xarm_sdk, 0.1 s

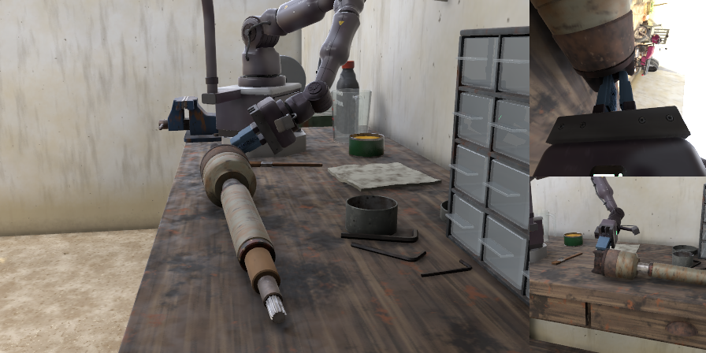R 141 -400 974, -74 -46 -49, -37 -33 87, 9. Camera 626 -1290 1169, -42 87 -25, 90 43 -2
arm.set_servo_cartesian([141.0, -400.1, 974.1, 119.5, 4.5, -55.9])
arm.set_gripper_position(82)

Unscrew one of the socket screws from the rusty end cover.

arm.set_servo_cartesian([140.8, -400.2, 974.6, 122.7, 4.7, -55.7])
arm.set_gripper_position(217)
